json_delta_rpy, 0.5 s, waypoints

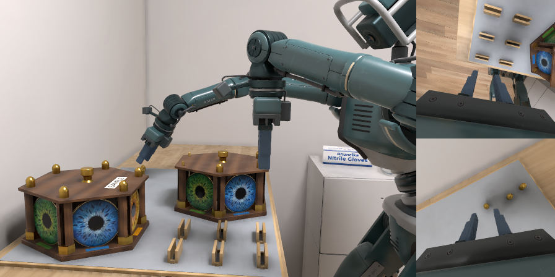R 719 -247 87, 51 -18 -84, -32 -95 1, 36. L 386 288 207, 0 0 -100, -6 -100 0, 36. Base. Camera 467 1045 373, 3 -99 -17, -100 -4 1

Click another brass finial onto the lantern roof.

{"right": {"position": {"x": 7.8, "y": -1.1, "z": -28.5}, "rotation": {"roll": 0.1, "pitch": -0.5, "yaw": 0.1}}, "left": {"position": {"x": 0.0, "y": 0.1, "z": -0.1}}, "base": {"forward": -0.2, "left": -0.2, "turn_left": 0.0}}
